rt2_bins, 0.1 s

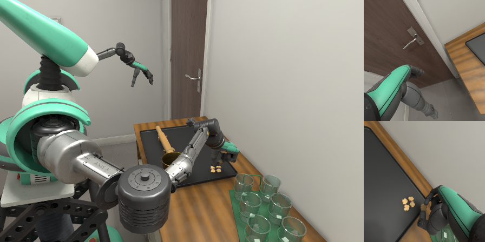R 574 -257 880, 0 0 -100, 99 15 0, 7, tips 18 30 107, 18 62 108, 6 44 66, -10 40 59, -21 40 53. L 504 416 1022, 0 0 -100, -100 -7 0, 96, tips 15 12 123, 21 -104 125, 4 -107 126, -13 -107 122, -28 -103 103. Base. Camera 117 -775 1387, 43 79 -44, 88 -47 2

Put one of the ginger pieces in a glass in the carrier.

0 128 113 135 128 128 126 255 128 128 128 128 128 128 128 128 128 128 128 128 128 129 127 128 128 128 128 128 128 0 128 128 128 128 128 128 128 128 128 128 128 128 128 128 128 128 128 128
